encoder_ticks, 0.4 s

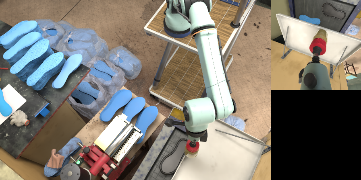R joints -32 43 10 69 -11 51 -73, 886 322 597, 24 15 -96, -86 -43 -29, 0. Camera 1135 333 1475, -34 -32 -88, -54 83 -10
1689,2539,2162,2838,1923,2633,1215,0

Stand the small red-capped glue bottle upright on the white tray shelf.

1641,2627,2194,2714,1893,2706,1224,0
